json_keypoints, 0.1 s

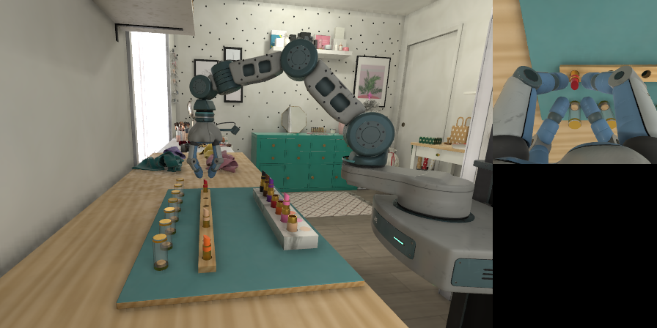R 637 -210 93, 0 0 -100, 54 84 0, 30, tips 0 -25 158, 25 0 158, 0 25 158, -25 0 158. Base. Camera 466 597 282, 5 -98 -20, -100 -5 2
{"arm": {"points": [637.9, -210.1, 212.5, 623.8, -231.3, 92.6, 651.1, -189.0, 92.5], "thumb": [0.0, -24.6, 157.6], "index": [25.0, 0.0, 157.6], "middle": [0.0, 24.8, 157.7], "ring": [-24.6, 0.0, 157.5]}, "base": [0.0, 0.0, 0.000]}

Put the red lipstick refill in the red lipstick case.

{"arm": {"points": [638.0, -211.1, 206.4, 624.1, -232.4, 86.5, 651.4, -189.9, 86.4], "thumb": [0.0, -24.8, 157.7], "index": [25.2, 0.0, 157.7], "middle": [0.0, 24.7, 157.7], "ring": [-24.5, 0.0, 157.8]}, "base": [0.2, 0.0, 0.000]}
